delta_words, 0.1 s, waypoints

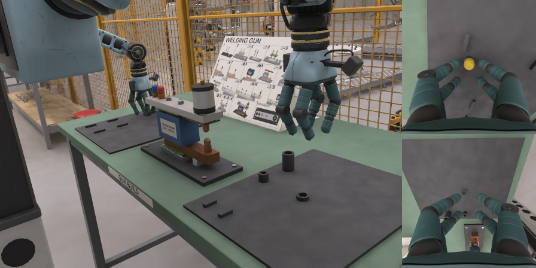R 171 215 605, 0 100 0, -82 0 -58, 26, tips 19 -21 131, 19 21 131, -19 21 131, -19 -21 131. L -247 357 1335, 1 100 0, 77 -1 -64, 31, tips 19 24 131, 19 -24 131, -19 -24 131, -19 23 131. Base. Camera 381, -3 33 94, 100 9 0

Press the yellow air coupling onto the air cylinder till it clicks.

R right 0 tipaway 0 open 1t500500500i500501500m500500500r500500500 L down 1 tipleft 1 close 2t500497500i500503500m500503500r500497500 B500500500
